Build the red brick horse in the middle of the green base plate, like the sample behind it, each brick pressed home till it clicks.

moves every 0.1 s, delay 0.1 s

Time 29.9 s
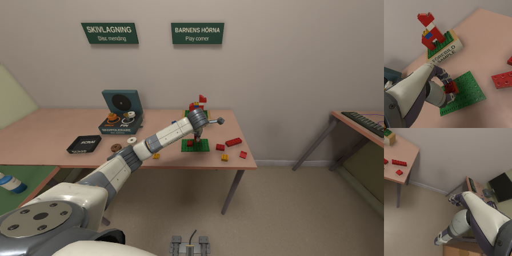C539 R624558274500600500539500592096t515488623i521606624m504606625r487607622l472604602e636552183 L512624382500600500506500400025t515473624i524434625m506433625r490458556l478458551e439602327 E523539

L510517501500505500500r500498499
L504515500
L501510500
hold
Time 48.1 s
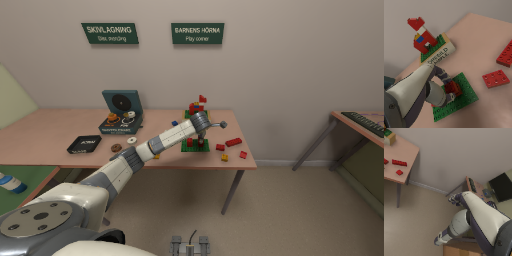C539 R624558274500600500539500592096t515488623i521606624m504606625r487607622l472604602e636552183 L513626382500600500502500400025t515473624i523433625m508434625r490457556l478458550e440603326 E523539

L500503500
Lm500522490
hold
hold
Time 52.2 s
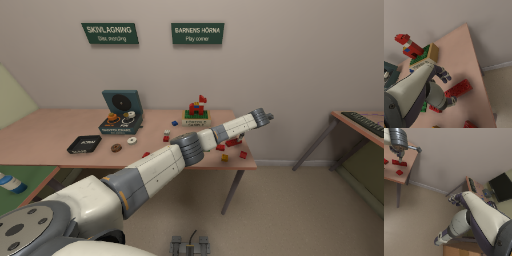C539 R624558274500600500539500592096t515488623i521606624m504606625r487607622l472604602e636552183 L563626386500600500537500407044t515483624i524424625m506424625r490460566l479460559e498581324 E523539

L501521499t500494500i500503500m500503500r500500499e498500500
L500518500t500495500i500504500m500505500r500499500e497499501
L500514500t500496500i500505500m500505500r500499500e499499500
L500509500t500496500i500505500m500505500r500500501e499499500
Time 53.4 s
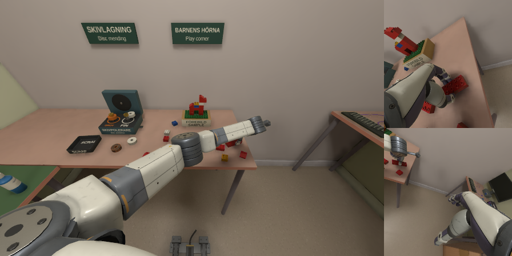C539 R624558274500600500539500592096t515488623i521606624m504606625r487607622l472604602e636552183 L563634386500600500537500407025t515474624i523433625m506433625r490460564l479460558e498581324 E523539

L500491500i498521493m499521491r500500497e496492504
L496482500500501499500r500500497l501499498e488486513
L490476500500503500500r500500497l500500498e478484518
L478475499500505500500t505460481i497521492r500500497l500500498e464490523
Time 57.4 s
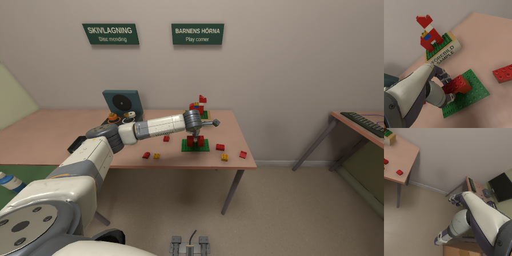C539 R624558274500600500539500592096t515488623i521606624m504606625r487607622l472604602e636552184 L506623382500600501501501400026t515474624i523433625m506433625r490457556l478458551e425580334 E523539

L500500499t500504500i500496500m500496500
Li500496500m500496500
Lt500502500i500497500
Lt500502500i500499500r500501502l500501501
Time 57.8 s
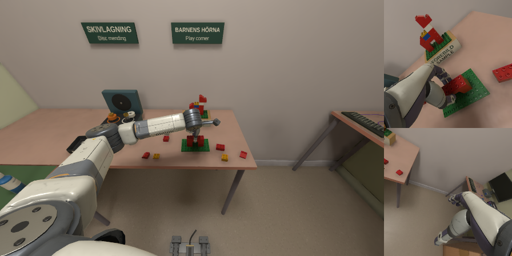C539 R624557274500600500539500592096t515488623i521606624m504606625r487607622l472604602e636552184 L505622381500600500500500400034t515478624i523429625m506430625r490457556l478458551e425580334 E523539

L500499501t500505500i500496500m500495500r500500504l501503503
L500492500i500495500r500501504l501502505
L499484501m501496500r500502506
L497480505500499500500r500502505l500500502
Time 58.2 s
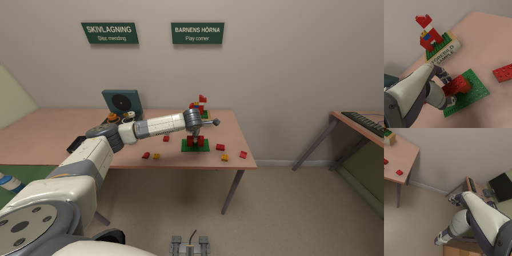C539 R624557274500600500539500592096t515488623i521606624m504606625r487607622l472604602e636552183 L505619381500600500501500400043t514483624i523424625m506425625r490459561l479461555e425579334 E523539

L492481511500497500500r500501504l500500502
L486486521500494500500e498490502
L479492529500491500500t500499500r500500502l500500502e496491501
L473499538500488500500e498493501
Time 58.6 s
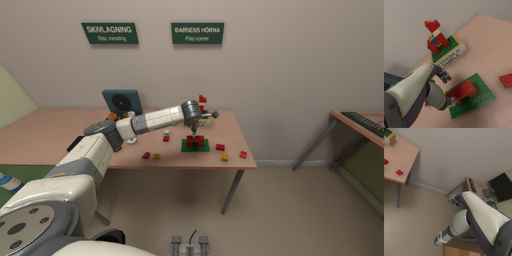C539 R624557274500600500539500592096t515488623i521606624m504606625r487607622l472604602e636552183 L502614387500600500506500400044t515483624i523424625m506424625r490460565l478461557e424575334 E523539

L469504544500485500500l500500502
L467507547500484500500
L468508547500483500500
L467508547501483500500l501500501
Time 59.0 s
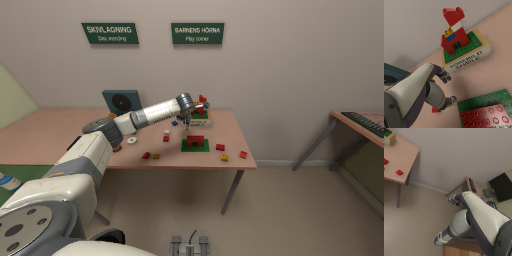C539 R624558274500600500539500592096t515488623i521606624m504606625r487607622l472604602e636552183 L488616406500600499529499404043t515482624i523424625m506424625r490460566l478461559e426575335 E523539

L468509545501484500500
L470509543501485500500
L473509539501486500500
L478509533501489501500
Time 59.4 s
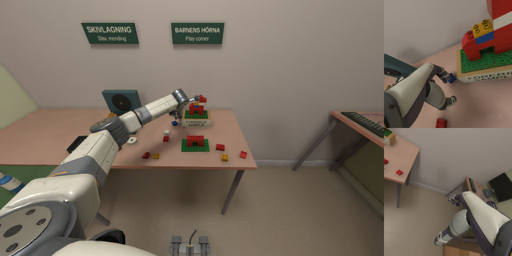C539 R624558274500600500539500592096t515488623i521606624m504606625r487607622l472604602e636552183 L475619423501600499548499412043t515482624i523424625m506424625r490460566l479461560e433574337 E523539

L482510527501492501500
L488511519501495500500
L493511511501497500500
L497508505
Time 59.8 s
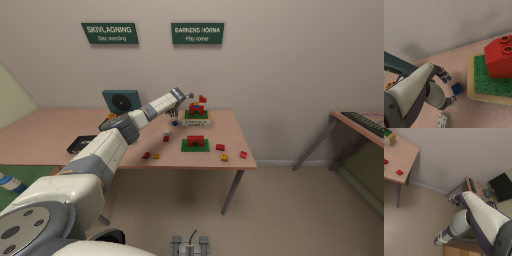C539 R624558274500600500539500592096t515488623i521606624m504606625r487607622l472604602e636552183 L470624431501600500555499417043t515482624i523424625m506424625r490460566l479461560e440574339 E523539

hold
hold
hold
L500508499500499500500e501500501
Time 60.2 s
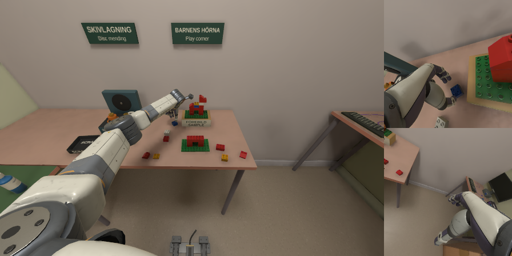C539 R624558274500600500539500592096t515488623i521606624m504606625r487607622l472604602e636552183 L470625432500600500555500417043t515482624i523424625m506424625r490460566l479461560e441575339 E523539

L501516499500497500500
L502520499t501495500i500502500m500502500r500500499l500500499
L501519499t500496500i500504500m500504500r499500500l500500499
L501514499t500496500m500504500r499500500l500501500
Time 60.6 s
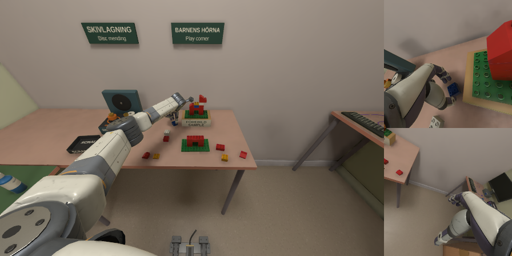C539 R624558274500600500539500592096t515488623i521606624m504606625r487607622l472604602e636552183 L470632431500600500558500418037t515479624i523426625m506427625r490460566l479461559e442577338 E523539

L500510500t500497500i500504500m500504500r500500501l500500501
Lt500497500i500504500m500504500
L500502500t500497500m500504500
Lt500497500i500504500m500504500
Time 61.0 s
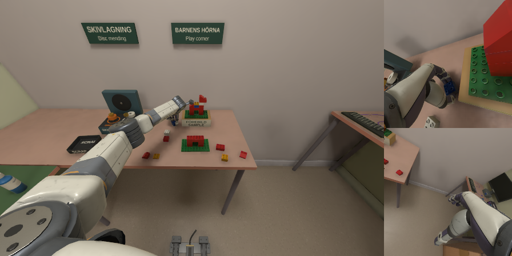C539 R624558274500600500539500592096t515488623i521606624m504606625r487607622l472604602e636552183 L470634431500600500558500418030t515476624i523431625m506431625r490460567l479461560e443578338 E523539

Lt500500501i500504500m500504500r500500499
Lt500502500m500499500
Lt501485496i499505499m500506498r500500498l500500499
Lt503468489i499511497m499513495r500500497l501500497
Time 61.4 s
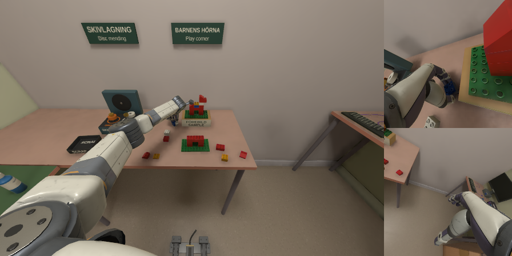C539 R624558274500600500539500592096t515488623i521606624m504606625r487607622l472604602e636552183 L470634431500600500558500418028t515476624i523433625m507433625r490460566l479461560e443578338 E523539

L500496500t505457481i498518493m499519491r500500497
L500489500t505460482i498519493m499520491r500500497l501499497
L501479498500502500500t505460482i497521493m499521491r500500497l501500497
L504471493500505500500r500500497
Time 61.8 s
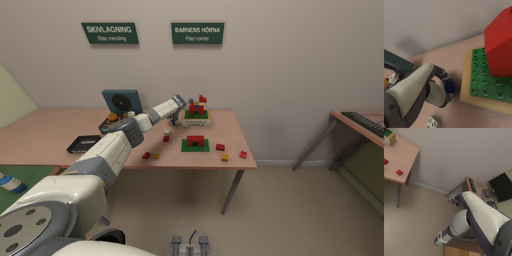C539 R624558274500600500539500592096t515488623i521606624m504606625r487607622l472604602e636552183 L470630431500600500557500418025t515473624i523433625m507433625r490460562l479460556e441576338 E523539

L510467485500508500500r500500497l500500498
L518468475500511500500
L525474465499513500500r500499497l500500498e474493496
L530481457499515500500
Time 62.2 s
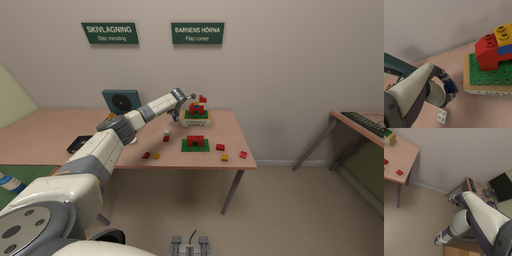C539 R624558274500600500539500592096t515488623i521606624m504606625r487607622l472604602e636552183 L476618423500600501545501411025t515473624i523433625m507433625r490460559l479460554e432574337 E523539

L533488453499516500500l500499498
L534492451499517500500
L535495451499517500500r499499499
L534496451499516500500e492501497
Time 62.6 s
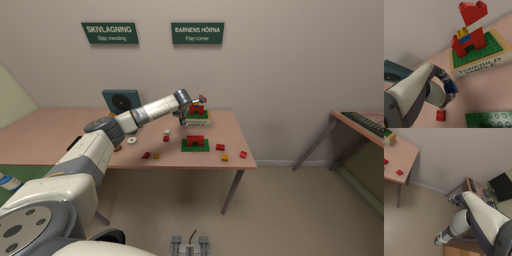C539 R624557274500600500539500592096t515488623i521606624m504606625r487607622l472604602e636552183 L490613404500600500524501403025t515473624i523433625m507433625r490459557l478459552e425574335 E523539

L533497454499515500500r500499499l500499499e497499499
L529498459500513500500
L525500466500510499500
L520503472499508499500t504460482r499499499
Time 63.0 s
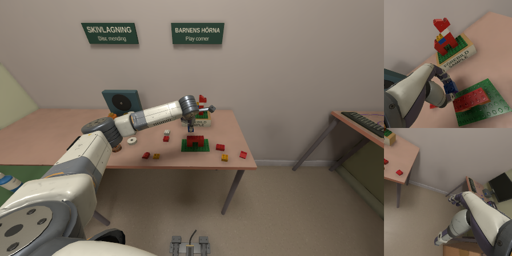C539 R624558274500600500539500592096t515488623i521606624m504606625r487607622l472604602e636552183 L501613387500600501506501400025t515473624i523433625m507433625r490458556l478459551e424575335 E523539

L514506481499505500500
L508508489
L504507495
hold
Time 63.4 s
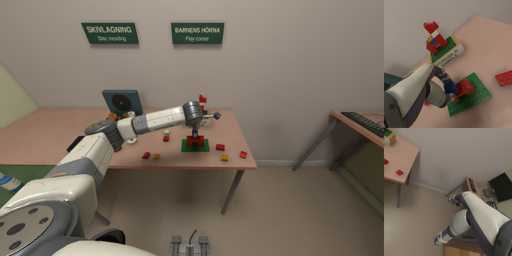C539 R624558274500600500539500592096t515488623i521606624m504606625r487607622l472604602e636552183 L505615382500600500502500400025t515473624i523433625m507433625r489457556l478458551e426577334 E523539

hold
hold
L501503499500501500500
L501505499
L500506499500501500500
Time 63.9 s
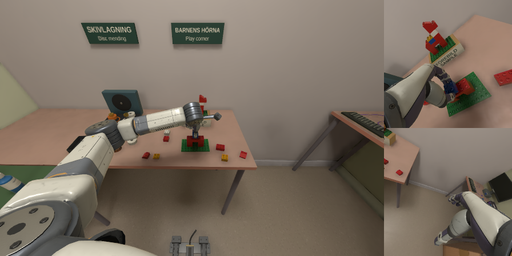C539 R624558274500600500539500592096t515488623i521606624m504606625r487607622l472604602e636552183 L506616381500600500501500400025t515473624i523433625m507433625r489457556l478458551e426577334 E523539

L500506500
hold
hold
hold
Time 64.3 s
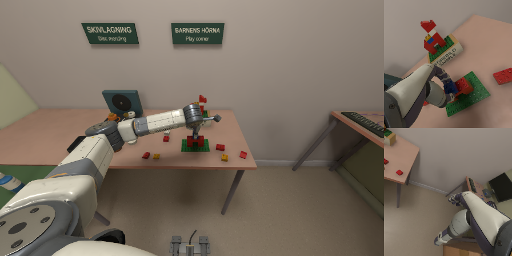C539 R624558274500600500539500592096t515488623i521606624m504606625r487607622l472604602e636552183 L506617382500600500501500400025t515473624i523433625m507433625r489457556l478458551e425578334 E523539

L500507500
L500511500
L500514500
L500515500
L500514500
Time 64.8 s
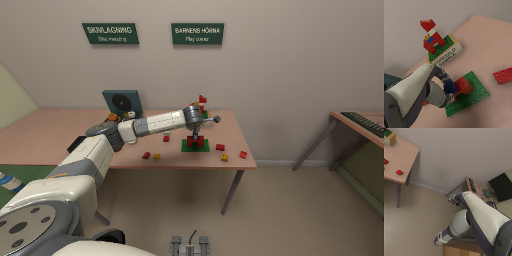C539 R624558274500600500539500592096t515488623i521606624m504606625r487607622l472604602e636552184 L506618382500600501501501400025t515473624i522433625m506433625r489457556l478458551e425579335 E523539

hold
hold
L500507500t502478493i499510497m499511496
L500501500t501500500i500500501m500501500
L500500500t500502500i500498500m500498500
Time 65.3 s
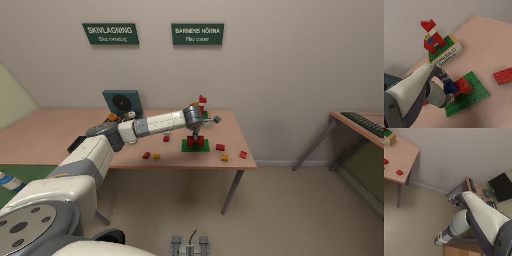C539 R624558274500600500539500592096t515488623i521606624m504606625r487607622l472604602e636552184 L506618382500600501501501400027t514474624i522433625m506433625r489457556l478458551e425578334 E523539

Lt500504500i500496500m500496500
Li500496500m500496500
Lt500502500i500497500
Lt500502500i501500500m501500500r500502502l500501501
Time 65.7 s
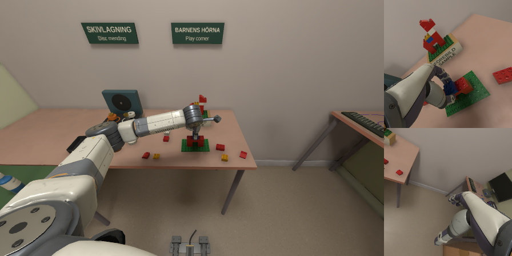C539 R624558274500600500539500592096t515488623i521606624m504606625r487607622l472604602e636552183 L506618381500600500501500400034t514478624i522428626m506429625r489457556l478458551e425578334 E523539

L500499501t500507500i501495500m500494500r500502506l501502505
L500492500t501511500i501489500m500489500r500501505l500501504
L500485500r500500503l501501503
L500481500r500500505l500500502
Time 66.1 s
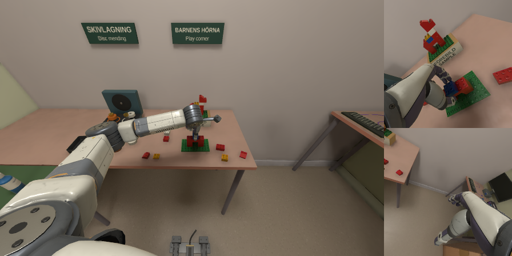C539 R624558274500600500539500592096t515488623i521606624m504606625r487607622l472604602e636552183 L506615381500600500501500400053t515487624i524419626m506419625r490459561l478460555e426577334 E523539

L500482500e500489503
L500489500r500500504l500500502
hold
L500500500l501500502
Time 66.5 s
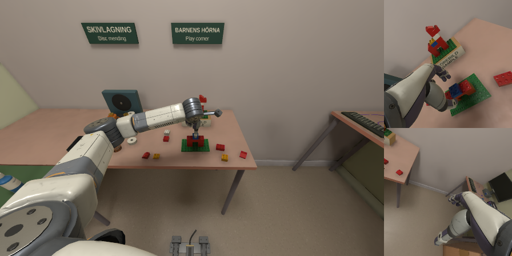C539 R624557274500600500539500592096t515488623i521606624m504606625r487607622l472604602e636552183 L506610381500600500501500400057t515489624i524417625m506418625r490459566l478460558e426574335 E523539

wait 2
Li500498500
Lt500505501i498493501m499510497
Lt500513501i495485500m498529481
Lt500519500i494481499m499536462
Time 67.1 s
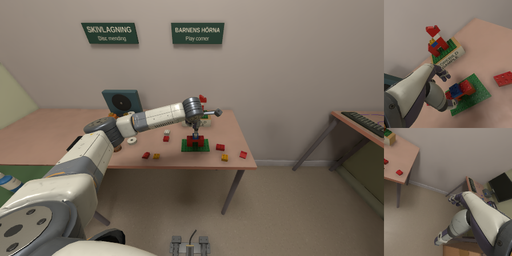C539 R624557274500600500539500592096t515488623i521606624m504606625r487607622l472604602e636552183 L506610381500600500501500400059t515492625i523412626m506424623r490459566l479460559e426574335 E523539

Lt500517498i494485497m501526459l500501501
Li496492498
Lm501503489
Lm500501494
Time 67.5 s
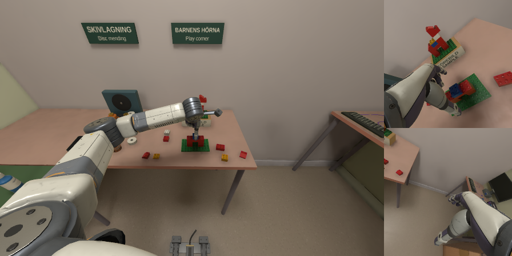C539 R624558274500600500539500592096t515488623i521606624m504606625r487607622l472604602e636552183 L506610381500600500501500400071t515511623i516394624m506456580r490459566l478461559e426574335 E523539

Lm500500495
L497499498t500485501i500512502
L491497496t500483499
L482497493t500485497i500513501
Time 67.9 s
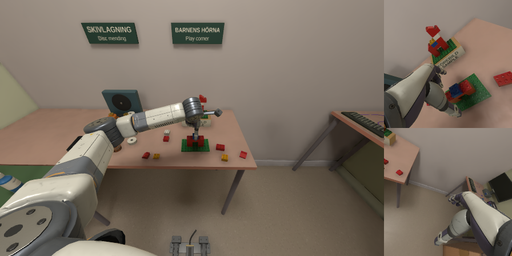C539 R624558274500600500539500592096t515488623i521606624m504606625r487607622l472604602e636552183 L504610381500600500501500400054t515500624i515404626m506457574r490459566l478461560e424574335 E523539

L472501490t500490491i500511492
L464506486500501500500t501489484i500511488
L457511483t501490486i501511483
L452514482t500496492i500503492
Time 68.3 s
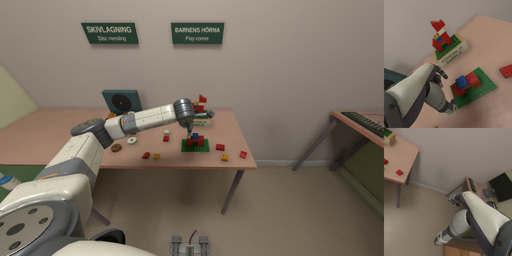C539 R624558274500600500539500592096t515488623i521606624m504606625r487607622l472604602e636552183 L494611377500600501500501400034t517487612i516418616m506457574r490459566l478461560e411574329 E523539

L450516481t499498497i500503494
L449516481499501500500t500498499
L451516481t500495499i500506497m500500499r500500499l501499499
L453516481t500498500i500501500m501500500r501500500l501500500
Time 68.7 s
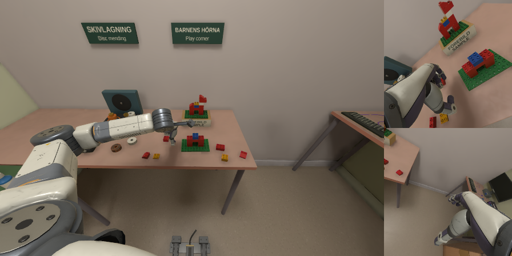C539 R624558274500600500539500592096t515488623i521606624m504606625r487607622l472604602e636552183 L474617369500600500499500400028t516482606i516423608m506457574r490459566l478461560e392570315 E523539

L457516483t500501500m500500501
L463515485m500500501r500500501
L470515488
L478514491
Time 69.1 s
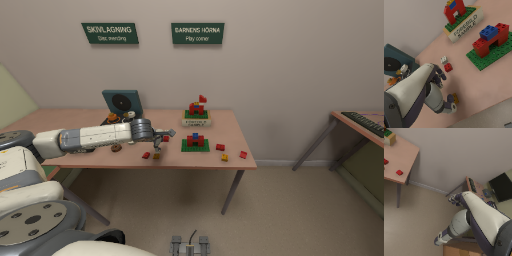C539 R624557274500600500539500592096t515488623i521606624m504606625r487607622l472604602e636552183 L457624362500600500499500400027t516482606i516424608m506457574r490460566l479461560e381563302 E523539

L485514495
L492511497
hold
hold
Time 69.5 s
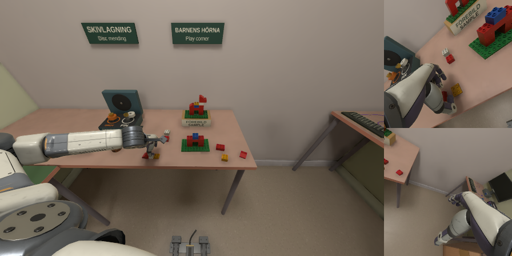C539 R624558274500600500539500592096t515488623i521606624m504606625r487607622l472604602e636552183 L452628360500600500499500400027t516482606i516423608m506457574r490460566l479461560e379561299 E523539

hold
L501508501
L501517502
L501522501
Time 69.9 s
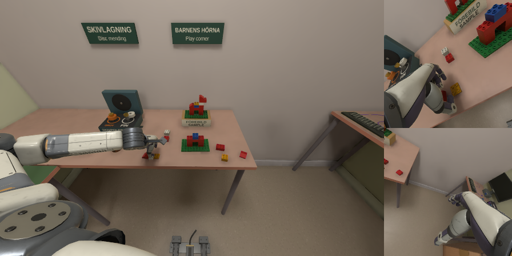C539 R624558274500600500539500592096t515488623i521606624m504606625r487607622l472604602e636552183 L453631361500600500499500400027t516482606i516423608m506457574r490460566l479461560e379563300 E523539

L500521501
L500516500
L500512500
L500508500
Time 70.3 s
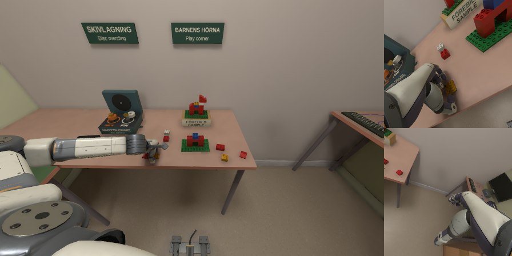C539 R624557274500600500539500592096t515488623i521606624m504606625r487607622l472604602e636552183 L453638361500600500499500400027t516482606i516423608m506457574r490460566l479461560e380565301 E523539

L500506500
L500504500
hold
hold
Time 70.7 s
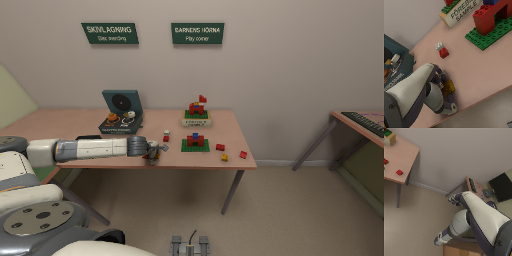C539 R624558274500600500539500592096t515488623i521606624m504606625r487607622l472604602e636552184 L453639361500600500499500400027t516482606i516424608m506457574r490460566l479461560e380566301 E523539

Lt501495500i501505500
hold
Li501505500
Lt500498500i500505500
Li500505500
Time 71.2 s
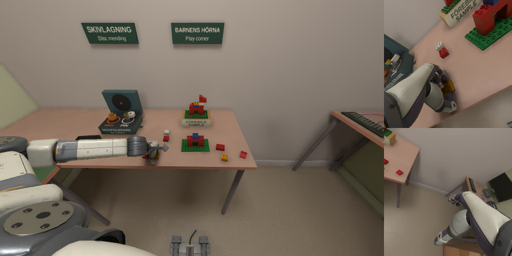C539 R624558274500600500539500592096t515488623i521606624m504606625r487607622l472604602e636552183 L453639361500600500499500400020t517478606i517428607m506457574r490460566l479461560e380566301 E523539

Lt499501500i500505500
Lt499504500i500504501
Li501504501
Li501505500
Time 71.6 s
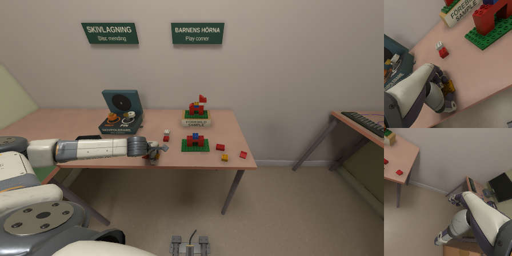C539 R624558274500600500539500592096t515488623i521606624m504606625r487607622l472604602e636552183 L453639361500600500499500400019t516480606i517434608m506457574r490460566l479461560e380566301 E523539

Li500505500
Li500505500
Lt501497500i500501500m500500499r500500499
Lt501494499i501502498m500500497r500500497l500499498
